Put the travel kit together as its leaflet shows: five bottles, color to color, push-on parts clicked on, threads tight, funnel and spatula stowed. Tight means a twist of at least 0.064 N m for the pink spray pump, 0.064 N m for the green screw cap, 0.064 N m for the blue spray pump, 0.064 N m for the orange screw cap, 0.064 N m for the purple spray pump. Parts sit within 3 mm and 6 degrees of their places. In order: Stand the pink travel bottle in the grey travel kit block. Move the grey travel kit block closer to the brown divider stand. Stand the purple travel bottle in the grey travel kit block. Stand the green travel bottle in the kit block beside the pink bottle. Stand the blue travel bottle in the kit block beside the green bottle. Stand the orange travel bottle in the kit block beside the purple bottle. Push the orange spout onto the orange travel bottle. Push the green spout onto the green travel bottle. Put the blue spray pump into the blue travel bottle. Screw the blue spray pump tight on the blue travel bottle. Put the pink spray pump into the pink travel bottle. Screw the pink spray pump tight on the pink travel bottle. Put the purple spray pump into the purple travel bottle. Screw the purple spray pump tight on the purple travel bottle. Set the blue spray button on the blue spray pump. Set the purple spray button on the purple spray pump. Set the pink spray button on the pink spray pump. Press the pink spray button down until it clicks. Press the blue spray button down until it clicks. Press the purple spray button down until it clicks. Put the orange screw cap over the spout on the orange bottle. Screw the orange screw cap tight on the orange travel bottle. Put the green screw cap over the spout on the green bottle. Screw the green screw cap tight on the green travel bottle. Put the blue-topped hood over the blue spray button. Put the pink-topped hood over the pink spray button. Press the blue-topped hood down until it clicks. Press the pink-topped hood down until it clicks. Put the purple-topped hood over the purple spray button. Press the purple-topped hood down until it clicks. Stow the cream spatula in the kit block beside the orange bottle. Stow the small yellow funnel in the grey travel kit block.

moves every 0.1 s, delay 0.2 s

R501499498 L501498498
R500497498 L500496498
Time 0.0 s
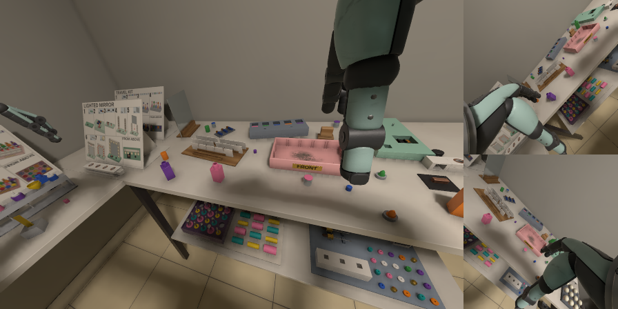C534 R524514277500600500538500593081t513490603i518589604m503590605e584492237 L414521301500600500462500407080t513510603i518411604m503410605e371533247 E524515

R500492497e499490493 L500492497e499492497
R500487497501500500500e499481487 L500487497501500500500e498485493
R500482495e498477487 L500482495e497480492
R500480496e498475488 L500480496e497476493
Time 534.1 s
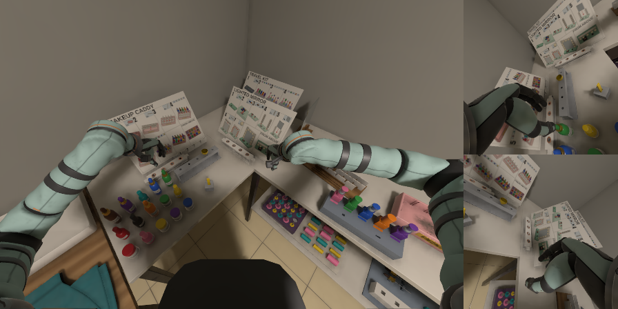C547 R539613345500600500483500599021t513518605i513566606m505536562e612564293 L439603341500600500483500402030t513482605i521439605m505439606e389589268 E500545

R453513502i500498500
R453513503t501504499i501494499m500500499e457511515
R453512503500499500500t500499500i500499500m500500501
R453513503t500504499i500496499m500499500
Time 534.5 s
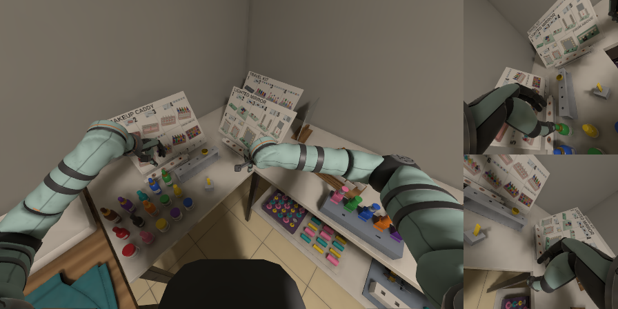C547 R515621346500600500483500599017t513519604i513560605m505537562e589573304 L439603341500600500483500402030t513482605i521439605m505439606e389589268 E500545

R453513503t500500501i500500501m500500501
R454513502t500501500i500498500
R456513503t500505499i500494499m500500498
R463515503t500500501i499500500m500501500
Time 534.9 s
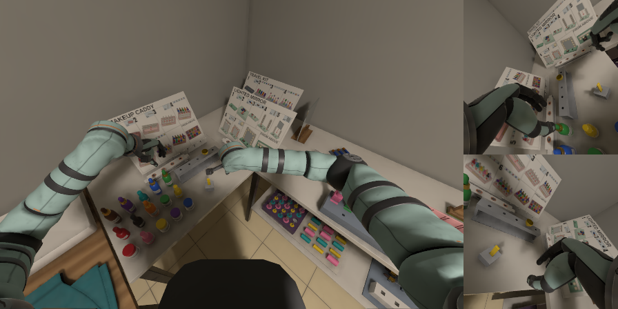C547 R497627348501600499483501598013t513521604i513557605m505536562e573576306 L439604341500600500483500402030t513482605i521439605m505439606e389589268 E500545

R474516501t500499500m500500501
R487516500t500498501m500500501
R497515500t500499500
R502508500
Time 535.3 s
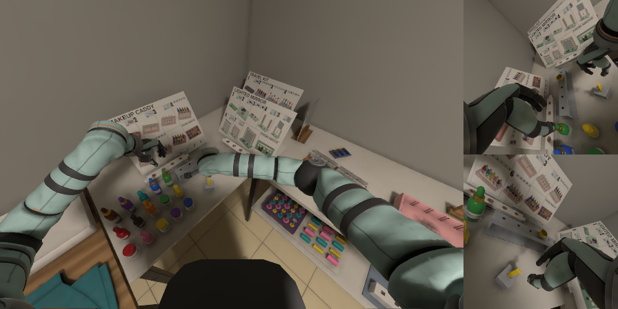C547 R479635349501600499483501598012t513522604i512557605m505537562e554580304 L439604341501600500483500402030t513482605i521439605m505439606e390589268 E500545

R502501499501499501500
hold
R501498499
hold
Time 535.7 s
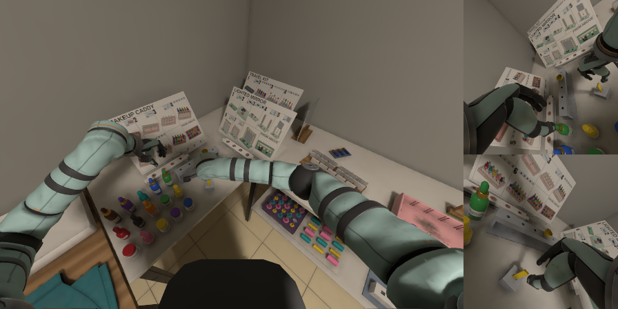C547 R479639350500600500482500598013t513521604i512557605m505536562e553582304 L439603341500600500483500402030t513482605i521439605m505439606e389589268 E500545

hold
R501505499500502500500e496500500
R501511499500503500500
R501514499500503501500
R501515499
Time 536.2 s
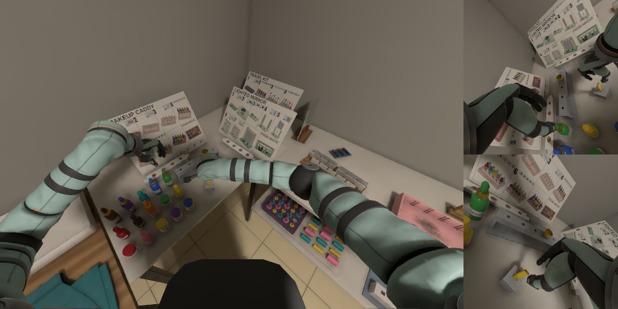C547 R479640350500600500483500599013t513521604i512557605m505536562e553582304 L439603341500600500483500402030t513482605i521439605m505439606e389589268 E500545

R501514499
R501510499
R501505499
hold
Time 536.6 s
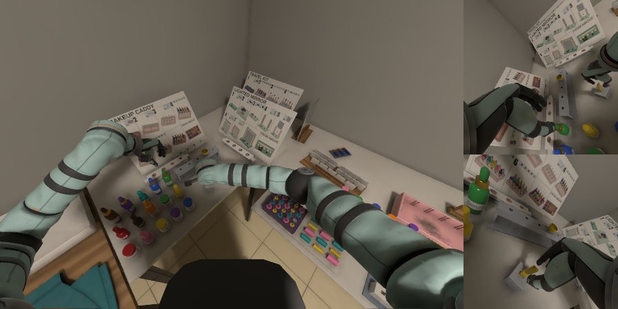C547 R479647350499600500486500599013t513521604i512557605m505536562e551584302 L439603341500600500483500402030t513482605i521439605m505439606e389589268 E500545

hold
Rt500503500i500496500
Rt500505500i501494500
Rt500505500
Rt500505500i501494500
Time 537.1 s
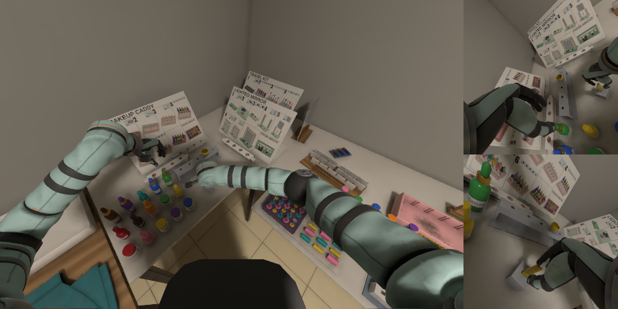C547 R479648350499600500486500599012t513521604i512557606m505536562e551585301 L439603341500600500483500402030t513482605i521439605m505439606e389589268 E500545

Rt500504500i500494500
Rt500504500i500494500
Rt500504500i501494500
Rt500505500i501494499
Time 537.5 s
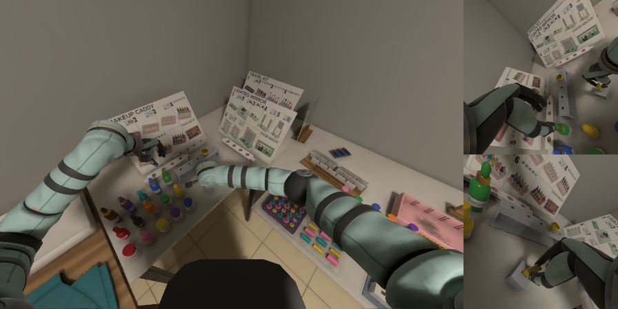C547 R479648350499600500486500599003t513527605i513549606m505536562e551585301 L439603341501600500483500402030t513482605i521439605m505439606e389589268 E500545

Rt500505500
Rt500502499
Rt500506498i501493498m500500499
Rt500507497i501492497m500500497
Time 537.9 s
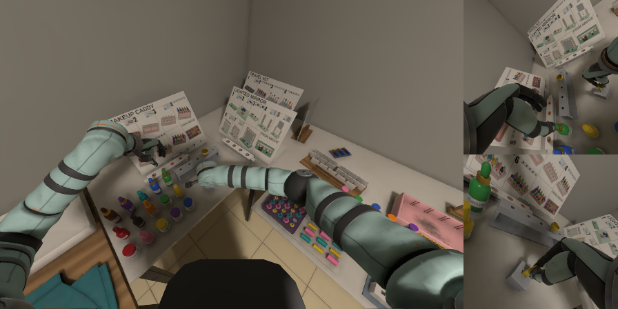C547 R479648350499600500486500599000t513531605i514545606m505536562e551585301 L439603341500600500483500402030t513482605i521439605m505439606e389589268 E500545

Rt501507498i502491497
Rt501508498i501492497m500500497
Rm500500497
Lm500501500
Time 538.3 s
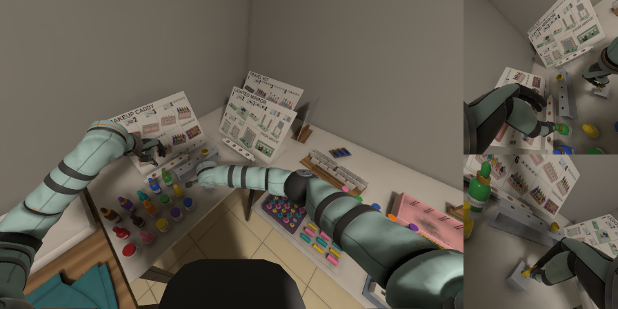C547 R479648350499600500486500599000t513531604i514543606m505536560e551585301 L439603341501600500483500402030t513482605i521439605m505439606e389589268 E500545

R501492499 L504500503500501501500t500505500i499495500m500495500
R501483499m500500497 L508504510501502502500t500509500i499491500m500491500
R504473499 L514508519501504503500
R510465498e514485510 L519512526501506504500i500495500
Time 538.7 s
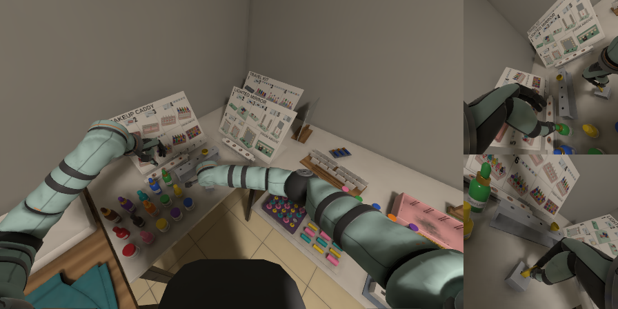C547 R479646350499600500486500599000t513531605i514544606m505537557e552584302 L440604343500600500481500402034t513484605i520437605m505437606e391590270 E500545

R523467497e527485510 L522514531502508505500
R539474496e541491507 L524516535502508506500
R549479495e549493503 L526517537503508506500
R552482495499499499500e550491499 L527517537503509505500
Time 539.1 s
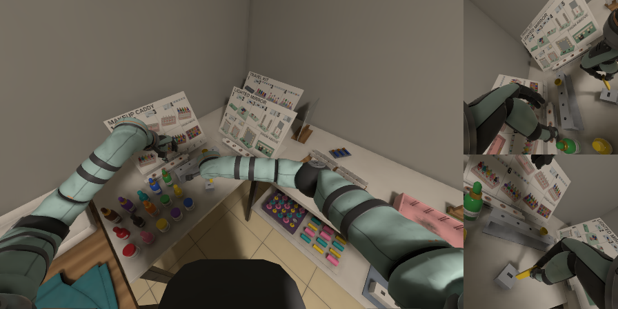C547 R484635349499600500485499599000t513531605i514544606m505537555e559580305 L447610353494600501473500404047t513490605i520431605m505430606e399592277 E500545

R551482494e549489496 L526517537503509505500
R551482494e549489492 L525517536504509506500
R551482495e548486489 L524517536504508506500
R551482495e547483486 L524517537504508505500
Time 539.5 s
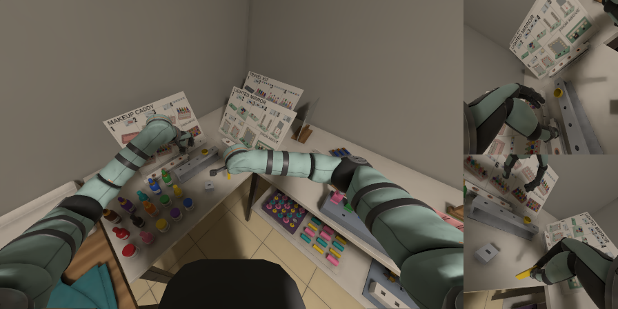C547 R507625347499600500484500599000t513531605i514544606m505537554e587575304 L458619373485599506459499409048t513491605i520430605m505430606e416591291 E500545

R551482494500499499500 L521518532504508504500
R551482494 L516519524503506503500
R551482494 L510518514502503502500
R551481495499500500500 L504516505
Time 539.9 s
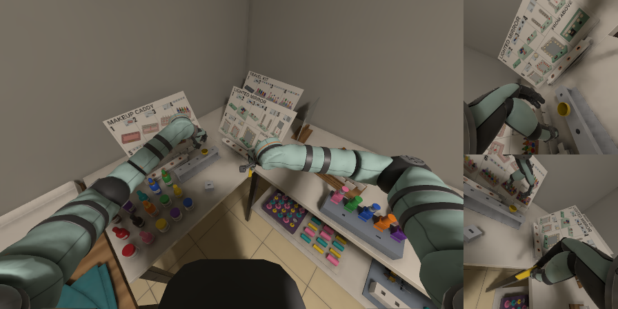C547 R527618345500600501484499599000t513531605i514544606m505537554e602569298 L467627387479597511450499414048t513491605i520430605m505430606e427588298 E500545

R550482495 L500510500501501500500
R549482495 L499503498
R546482495500499499500 L499499498501500500500
R542484495
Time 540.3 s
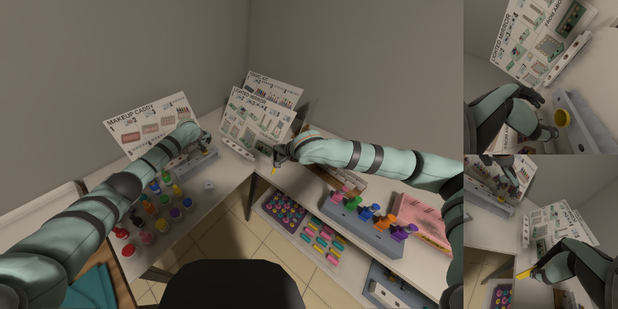C547 R550611343500600500483500599000t513531605i514544606m505537554e620560286 L469634391478597513447499415048t513491605i520430605m505430606e433587300 E500545

R534487496
R524490497
R513494498
R504497499
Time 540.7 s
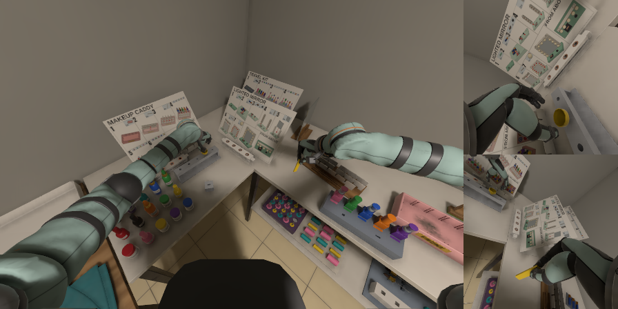C547 R568604342500600500482500598000t513531605i514544606m505537554e630550272 L469634391478597514447500415048t513491605i520430605m505430606e433587300 E500545

hold
hold
hold
hold
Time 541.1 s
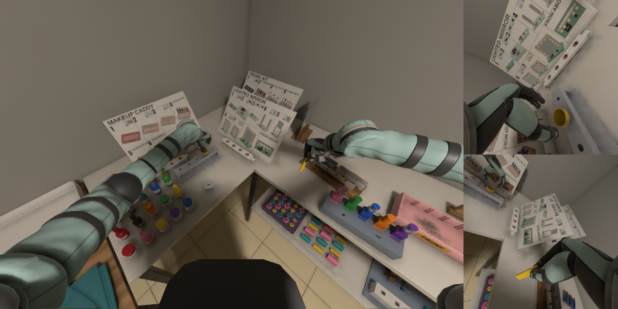C547 R572603342500600500482500598000t513531605i514544606m505537554e632548270 L469634391478597514447500415048t513491605i520430605m505430606e433587300 E500545

hold
R497498499 L499498498
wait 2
L499499499
Rt502508497i501493498m500501500 L498505499
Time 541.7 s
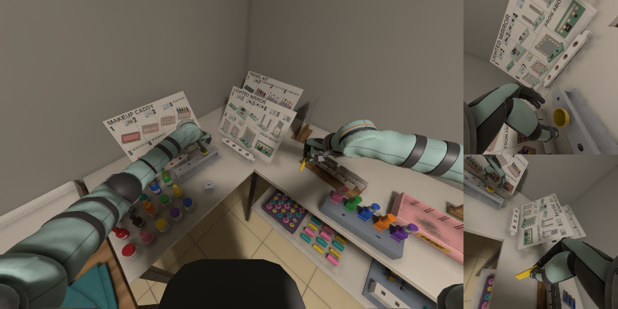C547 R572603342500600500482500598000t513531605i514544606m505537554e631548270 L469634391478597514447500415048t513491605i520430605m505430606e433587300 E500545

L498511498
L499514498
L499516499
L499514499
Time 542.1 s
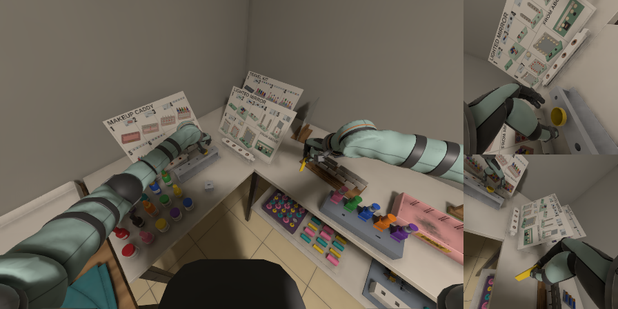C547 R572603342500600500482500598000t513532604i514544606m505537554e631548270 L469638391478597514447500415048t513491605i520430605m505430606e434588300 E500545

L499511498
L499505498
hold
hold
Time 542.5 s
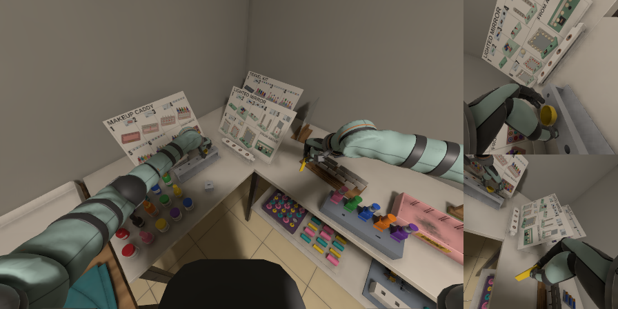C547 R572603342500600500483500598000t513531604i514544606m505537554e631548270 L469644391478597514447500415048t513491605i520430605m505430606e436589299 E500545

Lt500496500i500503500m500503500
Lt500494500i500505500m500505500
Li500505500m500505500
Lt500495500i500505500m500506500
Lt500495500i500505500m500506500
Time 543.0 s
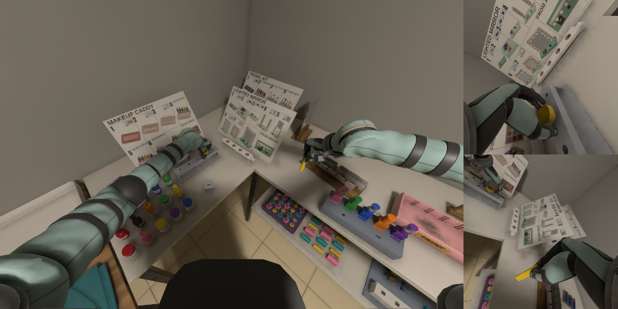C547 R572603342500600500483500598000t513531604i514544606m505537554e631548270 L469644391478597514447500415039t513486605i520434605m505434606e436589299 E500545

Li500505500m500506500
Lt500495500i500505500m500506500
Lt500497500i500505500m500506500
Lt500498499i500501500m500502499
